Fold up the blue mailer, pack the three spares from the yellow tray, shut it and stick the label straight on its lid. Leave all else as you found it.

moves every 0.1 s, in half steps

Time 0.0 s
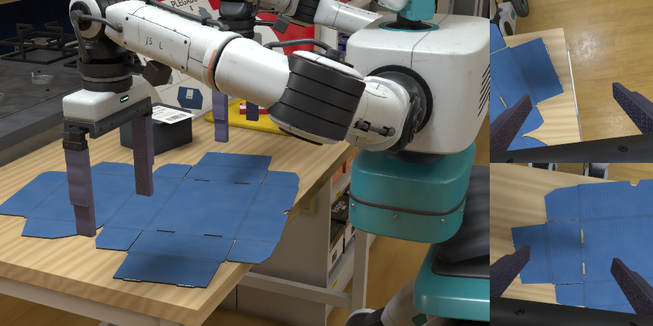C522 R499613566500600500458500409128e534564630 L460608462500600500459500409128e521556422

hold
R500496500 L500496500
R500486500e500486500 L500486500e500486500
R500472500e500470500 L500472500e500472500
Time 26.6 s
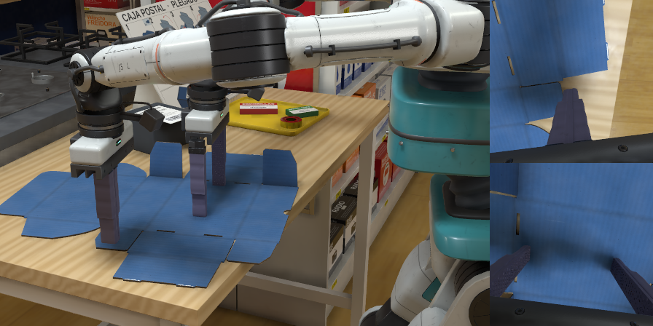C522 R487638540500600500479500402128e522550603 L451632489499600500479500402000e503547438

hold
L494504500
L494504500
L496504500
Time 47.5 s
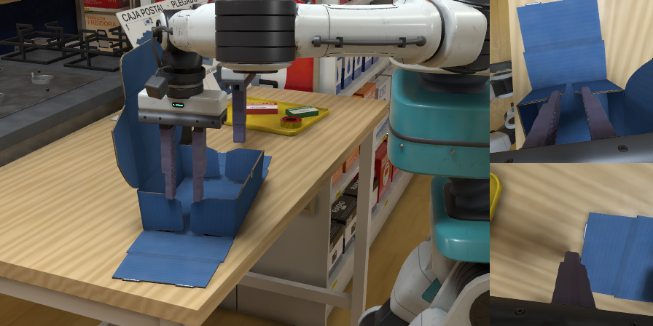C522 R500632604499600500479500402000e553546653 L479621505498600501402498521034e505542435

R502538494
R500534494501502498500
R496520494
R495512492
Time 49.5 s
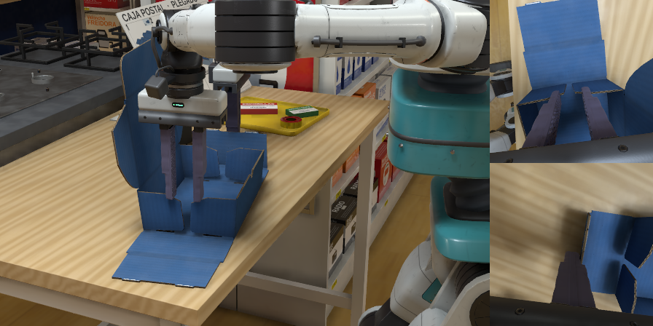C522 R497629585500600501478501402000e541545642 L479621505498600501402498521034e505542435

R492478482497500501516
R492458486
R492452486500500500532e498472495
R490450477e493468489
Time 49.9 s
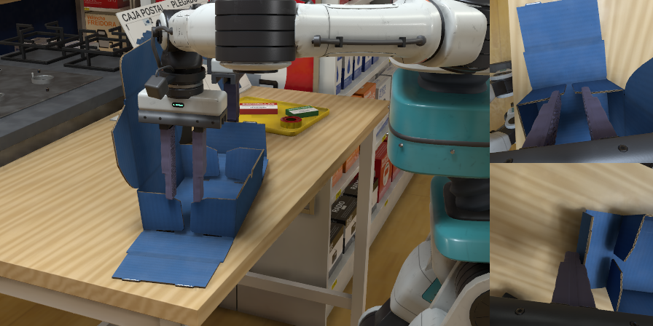C522 R496623583500600500478500402000e540541641 L479621505498600501402498521034e505541435

R487454467500500500540
R486466458500500500525
R484478451498500499523
R484490451
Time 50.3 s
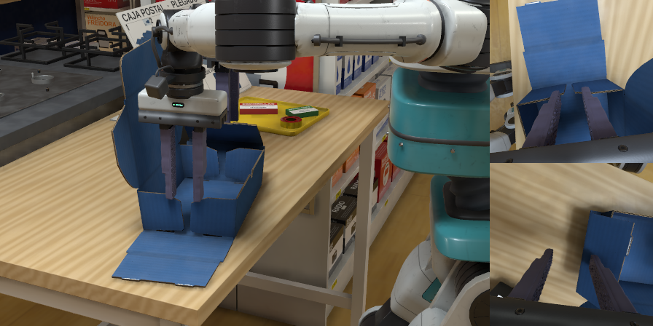C522 R495614575500600500478500402058e536537635 L479621505498600501402498521034e505541435

R485498456500500500500
R489502472
hold
hold
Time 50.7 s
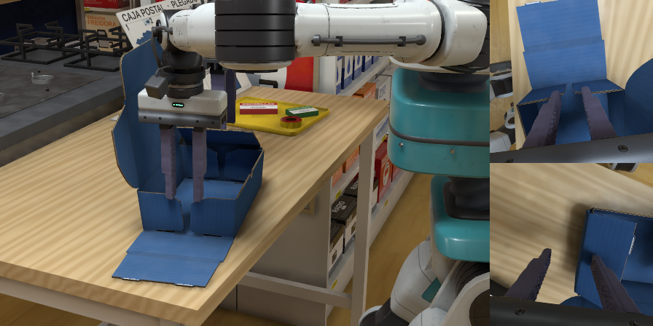C522 R493613568500600500478500402063e533537630 L479621505498600501402498521034e505541435

hold
hold
R492506482 L498538495500500496492
R487510465 L500540496
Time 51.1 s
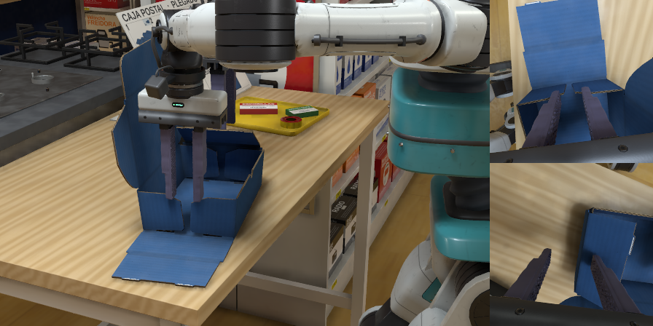C522 R493613566499600500478500402063e532537629 L479621505498600501402498521034e505541435

R485518460
R487526465e483506470
R490532475 L498532495
R491532484500500500488
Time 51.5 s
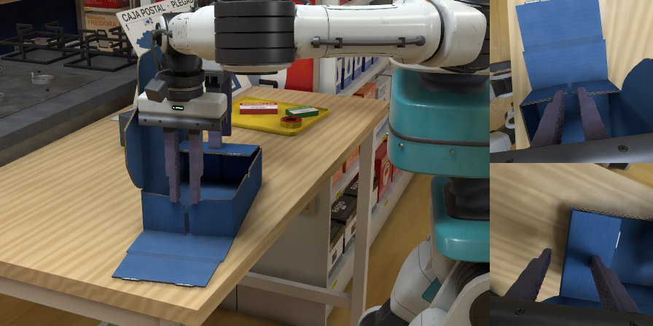C522 R491617559500600500478500402063e528539623 L479623505499600501402499521022e505542435

R492530486
R494530487500500500479
R497536497
R499544504498498499486
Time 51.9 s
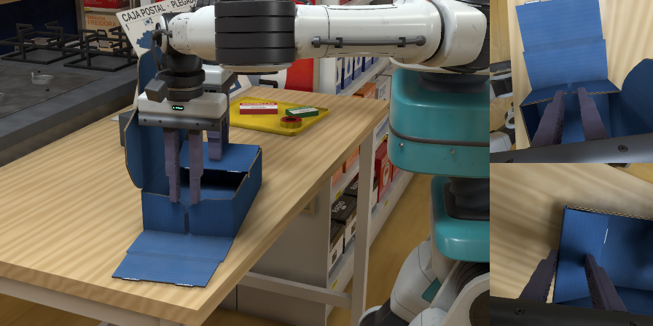C522 R490623557499600501478501402043e527542621 L479623505499600501402498521022e505542435

R499544508
R500536506498500499487
R500526511
R500524506498500499490
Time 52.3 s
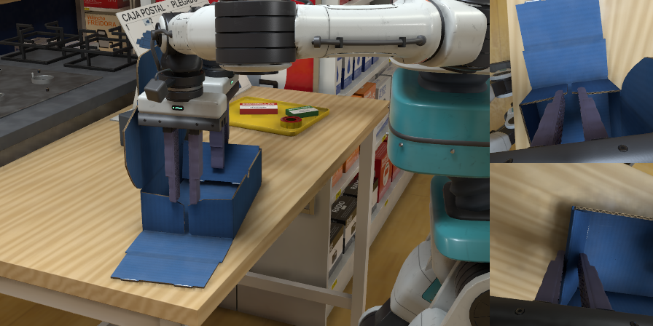C522 R491628560499600500478500402021e528545623 L479623505498600501402498521022e505542435

R500522511499500497490
R501518509499498497492 L500532496497500497500
R500518506501500498493
R500516504503500499494
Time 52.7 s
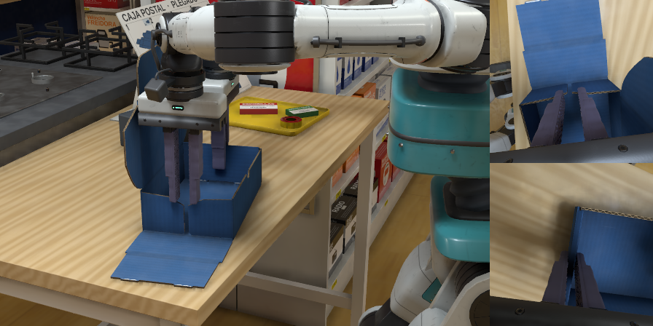C522 R491630561499600499479499402011e528546624 L478623505498600500402498521022e505542436

R499514504501500498495
R499514502501500498495
R499514502501500498495
hold
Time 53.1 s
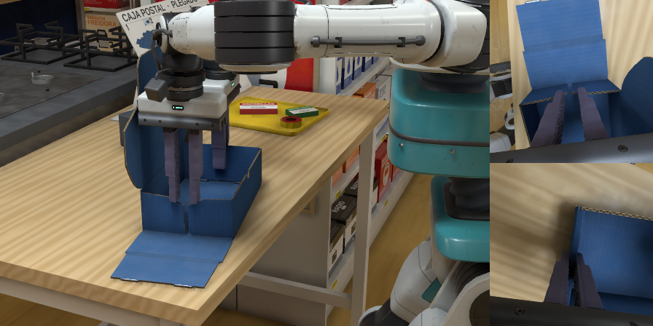C522 R491630561499600500478499402008e528546624 L478623505498600500402498521022e505542436

hold
R499518502
R499534502e499506497
R499550502e497516497
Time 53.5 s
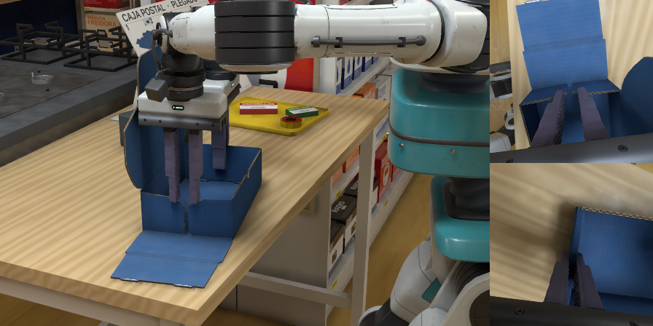C522 R491630561499600500478500402008e528546624 L478623505498600500402498521022e505542436

R499552502
hold
hold
hold
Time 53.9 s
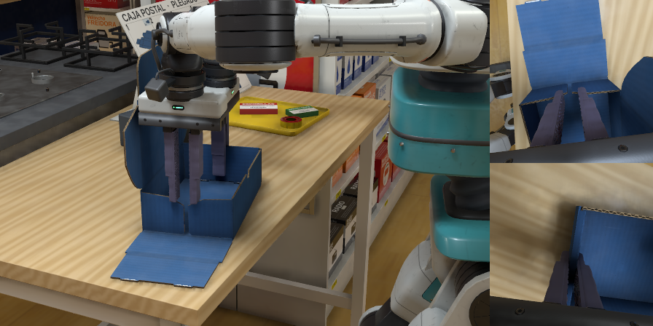C522 R491633561499600500478500402008e528547623 L478622505498600500402498521022e505542436

L500504496
L501478498500500496500
L507458511507496498500
L511452521513490500500
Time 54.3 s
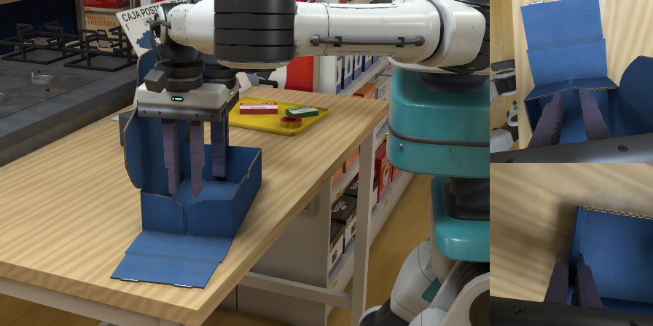C522 R491634561499600500478500402008e528547623 L479619505499600501402499521026e506540435

L515468527519484501500e515486476
L518486532525480501474
L519496535527478502500
L519500535527478502500
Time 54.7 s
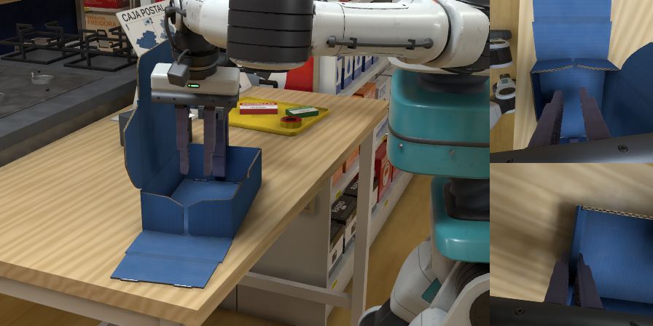C522 R491634561499600500478500402008e528547623 L483612511496599517400495508026e509540429

L518498537527480502500
L518498537527480502500
L521498536527478502500
L521498536527478502500
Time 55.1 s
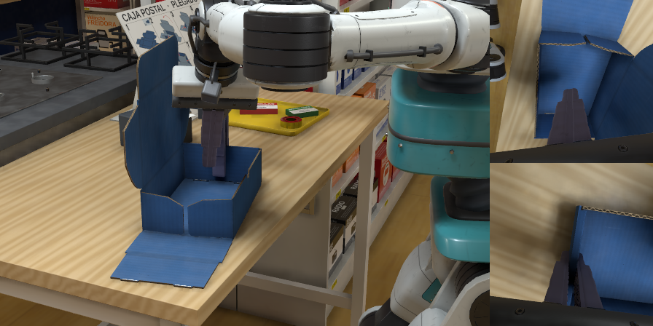C522 R491634561499600500478500402008e528547623 L488611520489592537401493487000e514543423

L519498535527480502500
L517496534527480502500
L517496534527478502500
L519496535526478504500
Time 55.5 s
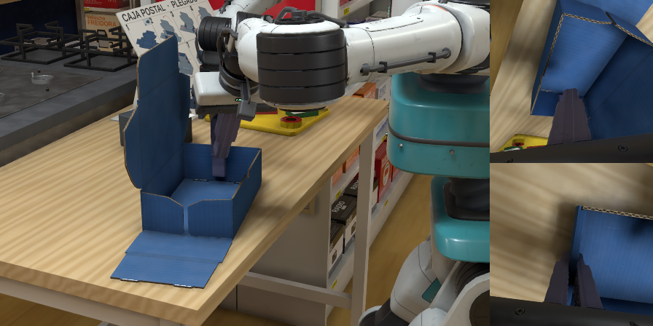C522 R491634561499600500478500402008e528547623 L493610528479582553405495470000e517547419

L516498536526480504500
L515498540525482501500
L518502560517488500500e468524539
L524510584e438522579
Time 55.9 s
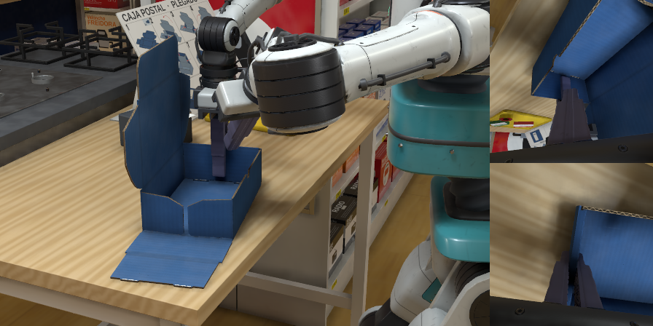C522 R491634561500600500478500402008e528547623 L497610538470572563410500457000e514553422

L524514595e433526605
L519516591e444528603
L512526564e467530575
L507534537e486530542
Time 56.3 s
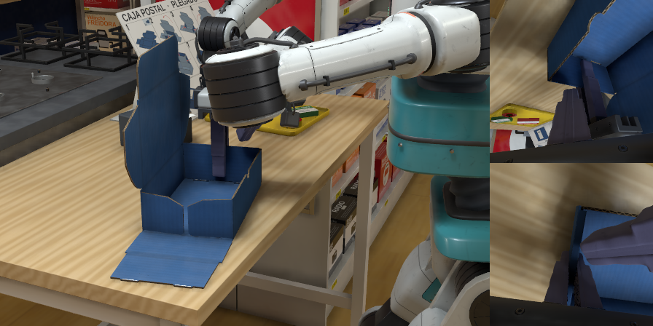C522 R491634561499600500478500402008e528547623 L502613557470572563410500457000e502559442

L501534515e497524518
L499530504e502518505
L497528497
L496540494
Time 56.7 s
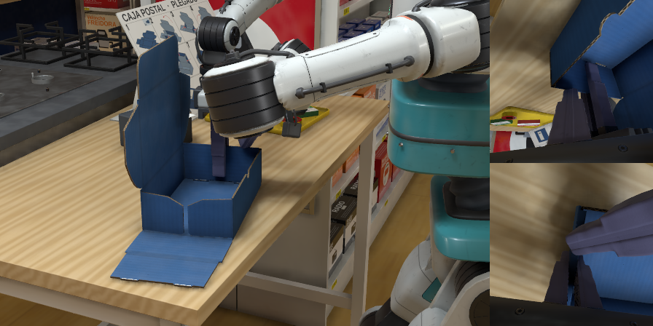C522 R491634561499600500478500402008e528547623 L502617559469570564410499457000e502562444

R501528498 L497550492
R501530498 L495558492
L495560492
hold
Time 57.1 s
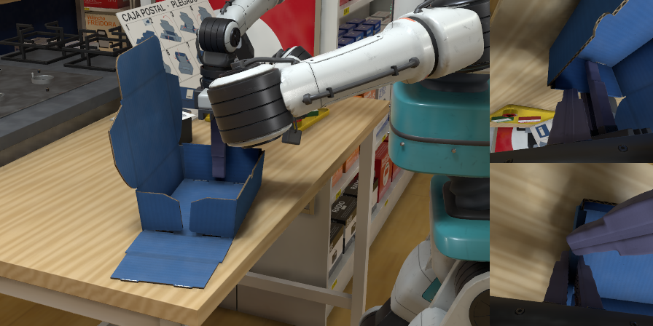C522 R491634561499600500478500402009e528548623 L502617559468568567409499458000e504564442

R501528498 L497560492
hold
hold
hold
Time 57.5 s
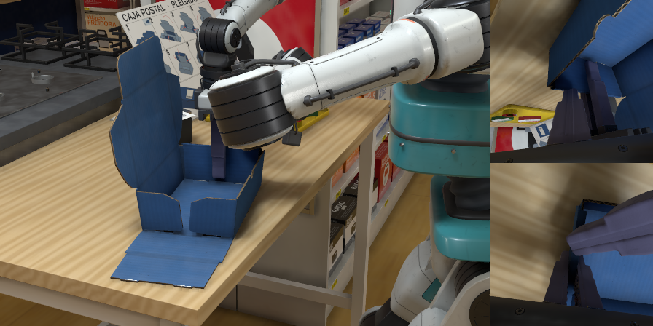C522 R491634561499600500478500402009e528548623 L502617559468567567409499458000e504565442

L495560492
L495562492
hold
hold
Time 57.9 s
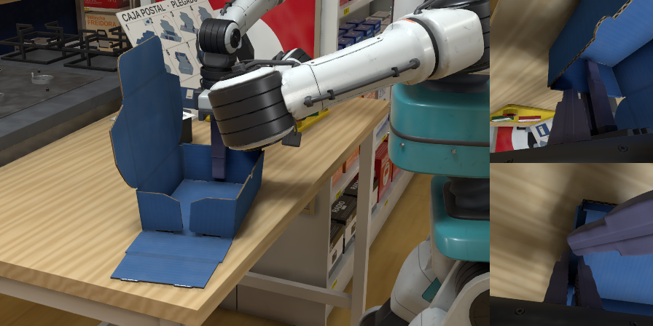C522 R491635561499600500478500402009e528548623 L502618559468567567409499458000e504565441

hold
hold
hold
hold
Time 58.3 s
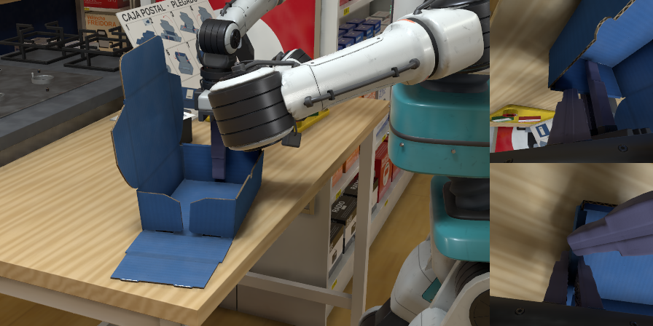C522 R491635561499600500478500402009e528548623 L502618559468567567409499458000e504565441

hold
hold
hold
R501506498499498497540
R501492498499498497540
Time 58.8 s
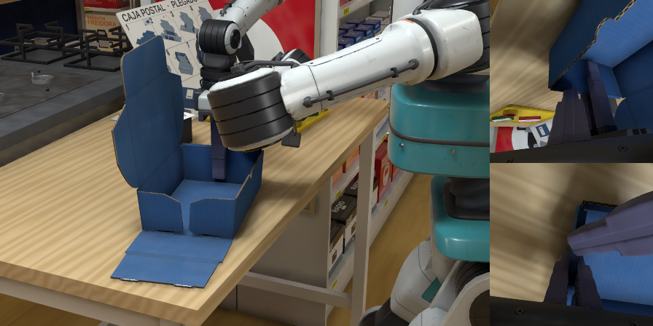C522 R491635561499600500478500402009e528548623 L502618559469567567409499458000e504565441

R501490498499500497540
R500490496499500497540 L495554492
R498494495501500498540 L496530494
R495510496501500498540 L495500492486496492500
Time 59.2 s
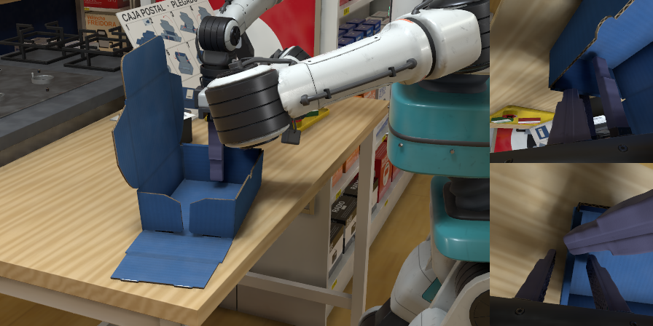C522 R491634560500600500478500402059e528547623 L502618559470570565409500458000e503564442

R495514490500500500531 L490474477486492492500
R497514484 L485456456486488492500e497440486
R498516489 L480464433483482489500e505438470
R499520497 L474484415478478485500
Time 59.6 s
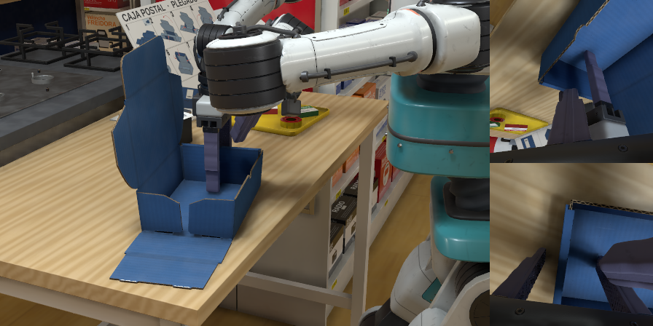C522 R490637558500600500478500402080e527549620 L498611547469579553415501447000e503554439

R500522500 L473496407477476483500
R500522500 L472498404477476483500
R500522500 L470498403477476483500
L470498405477474483500
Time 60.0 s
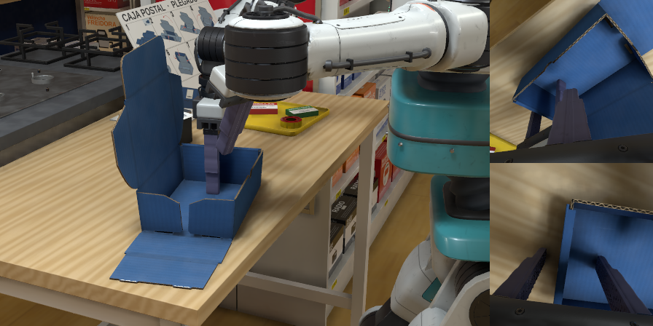C522 R490638558499600498478498402078e527550621 L493609526472590533426502432000e508547430

L467502406478474483500e523478468
L465506406483472483500e529482464
Re494502487 L461510406486472482500
R502522501505500498500 L458514407488470481500
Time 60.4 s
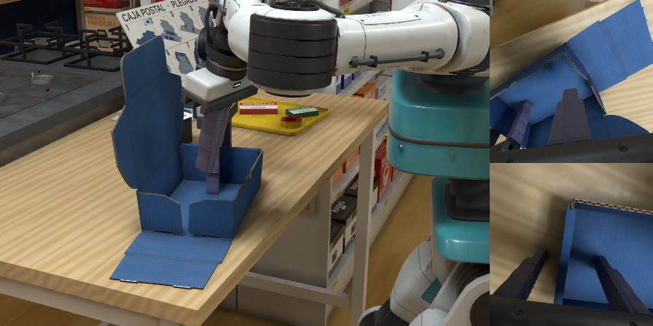C522 R490638558499600498479498402079e527550621 L485610506479596517442502418000e514543422

L459516410490470481500
L459516410489470483500
L457514409489470483500
L459516410490470481500
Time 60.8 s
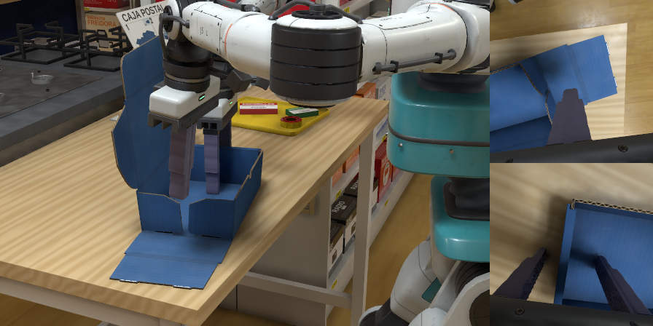C522 R490638558499600498479498402078e527550621 L477613485491599506463503407000e520545416

L463524416490470481500
L468534422489474483500
L473556430493484491500
L478574438
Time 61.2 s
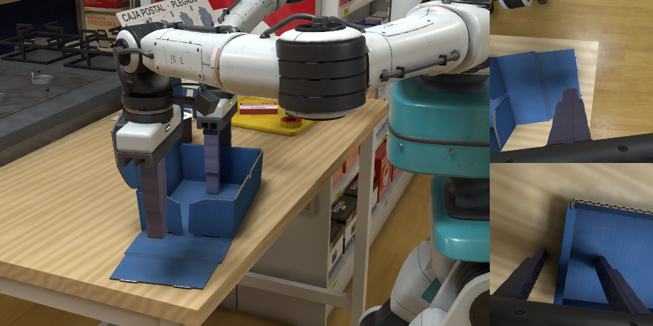C522 R490638558499600498479498402078e527550621 L471623469501600500479501402000e521547414

L483572453
L488556470
L495532485
hold
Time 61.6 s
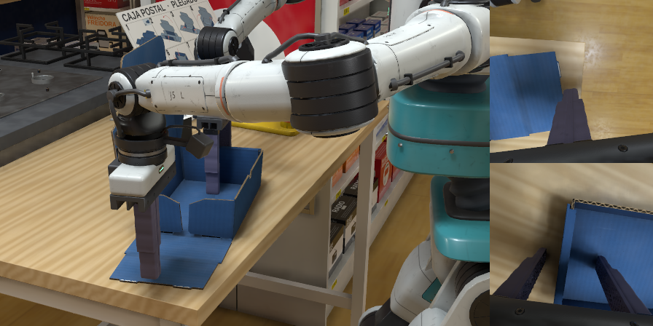C522 R490638558499600498479498402078e527550621 L470632463500600500478500402000e523551413

hold
hold
hold
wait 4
L499520502e497500503
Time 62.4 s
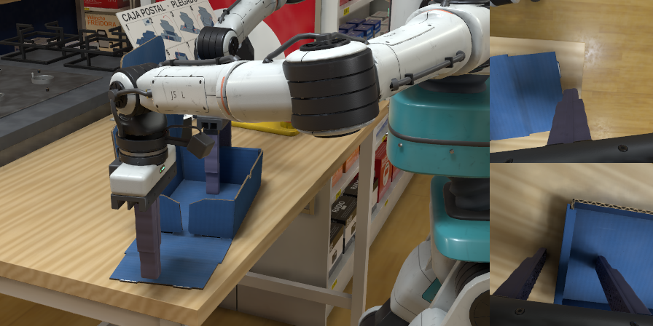C522 R490638558499600498479498402078e527550621 L469633463500600500478500402000e524551412

L499536502e493504506
L499534504e493506506
L498520506
L499510508
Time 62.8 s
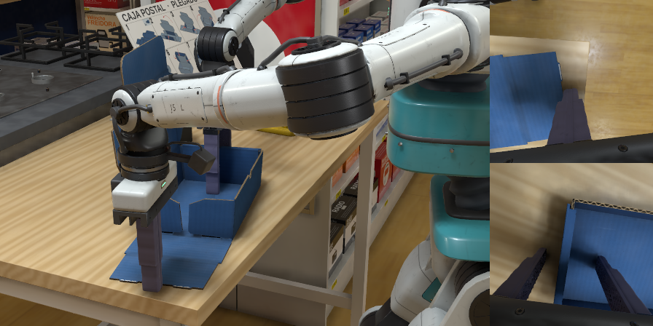C522 R490638558499600498479498402078e527550621 L470638464500600500478500402000e522552414

L501504509
L500502506
L500500506
L500494506
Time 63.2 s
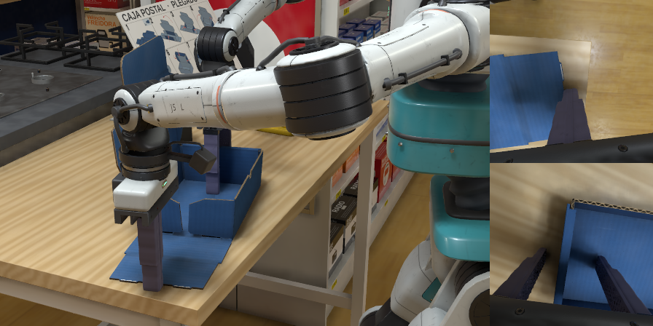C522 R490638558499600498479498402078e527550621 L470638464500600499479499402000e522552414

L500486506
L501474509
L503464514
L503462520
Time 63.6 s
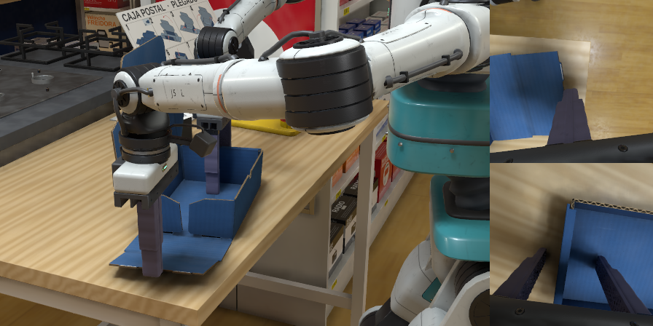C522 R490638558499600498479498402078e527550621 L470632465499600499479499402000e522551414

L505462527
L506464534
L509472540
L511490549
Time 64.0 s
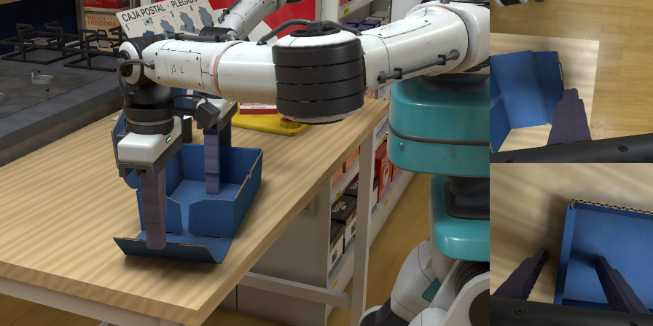C522 R490638558499600498479498402078e527550621 L471624471499600499479499402000e521549415

L513512561
L514538559e476508525
L508542541e478508524
L503512525
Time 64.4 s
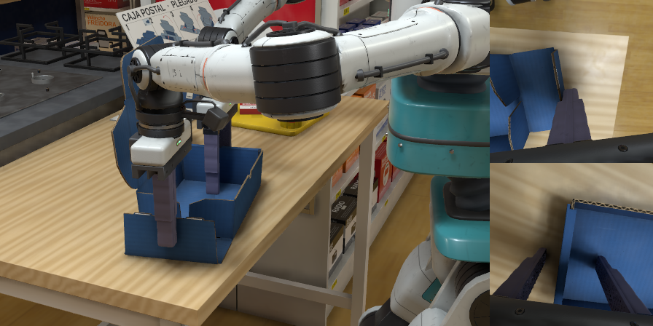C522 R490638558499600498479498402078e527550621 L474630481500600499478499402000e515550420

L501476515502500501516
L501456515
L501450515500500500532
L502450522
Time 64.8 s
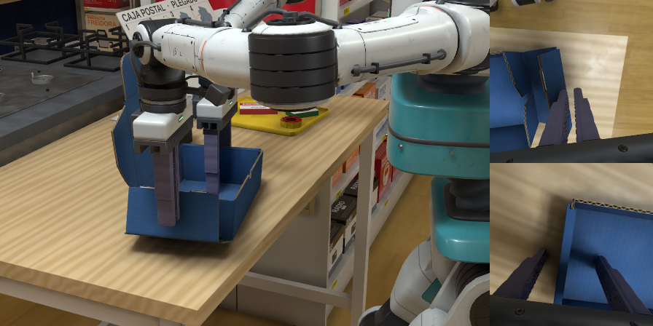C522 R490638558499600498479498402078e527550621 L474620484500600499479499402021e515547421

L505456532501500498538
L508466541
L510476548502500501516
L510488548
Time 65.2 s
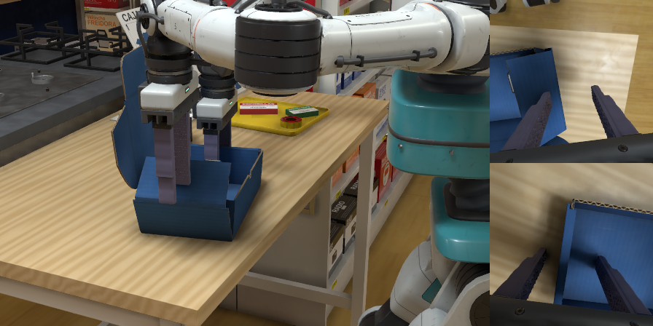C522 R490638558499600498479498402078e527550621 L476613492500600500479500402063e511544426

L507496543e480492531
L505500527e489490517
hold
hold
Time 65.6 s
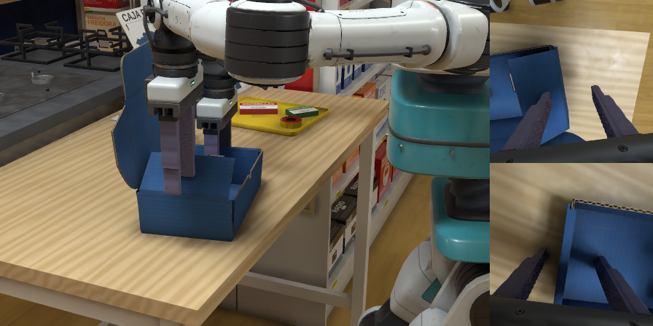C522 R490638558499600498479498402078e527550621 L478613499499600500479500402064e508543430

hold
hold
L503506516
L509510533
